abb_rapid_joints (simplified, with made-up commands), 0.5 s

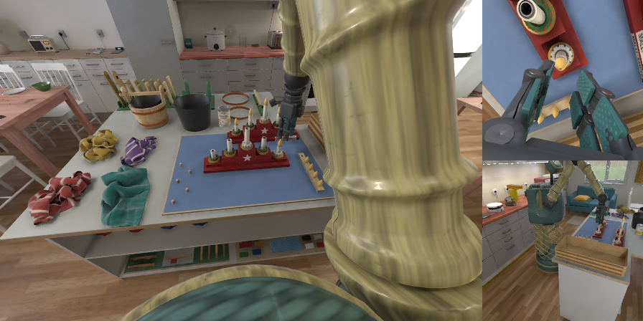R joints 149 -7 -30 112 29 -46 103, 644 -419 177, 1 0 -100, 54 -84 1, 32. Torso joints 559. Base. Head -20 43. Camera 128 -28 593, 69 -25 -68, -34 -94 0
MoveAbsJ [149.0,-7.2,-29.8,112.4,28.9,-46.3,103.2], v10, fine, tool0;
g_MoveTo 32.5;
Set_torso [558.8];
Set_base [0.0,0.0,0.0];
Set_head [-20.1,43.0];

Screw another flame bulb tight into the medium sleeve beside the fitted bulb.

MoveAbsJ [155.8,8.2,-23.7,113.9,4.1,-40.4,61.0], v150, fine, tool0;
g_MoveTo 33.0;
Set_base [-0.1,0.0,0.0];
